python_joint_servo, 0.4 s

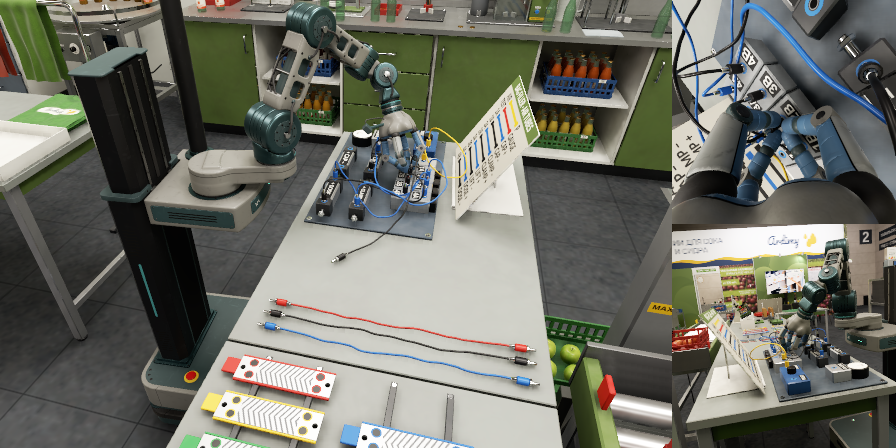R joints -13 -38 23 112 44 42 -65, 570 171 920, 34 -40 -85, 16 92 -37, 8, tips 0 -19 155, 9 0 151, 0 9 151, -15 0 154. Torso joints 568. Base. Camera 572 -1043 1584, -14 80 -59, 99 17 -1
arm.servo_j([-0.225, -0.660, 0.405, 1.953, 0.761, 0.734, -1.131])
arm.gripper.move(0.008)
arm.move_thumb(0.000, -0.019, 0.155)
arm.move_index(0.009, 0.000, 0.151)
arm.move_middle(0.000, 0.009, 0.151)
arm.move_ring(-0.015, 0.000, 0.154)
torso.move(0.568)
base.move(0.000, 0.000, 0.000)

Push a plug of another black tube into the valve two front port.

arm.servo_j([-0.118, -0.591, 0.326, 1.897, 0.474, 0.863, -1.143])
arm.gripper.move(0.021)
arm.move_thumb(0.000, -0.022, 0.157)
arm.move_index(0.022, 0.000, 0.157)
arm.move_middle(0.000, 0.022, 0.157)
arm.move_ring(-0.022, 0.000, 0.157)
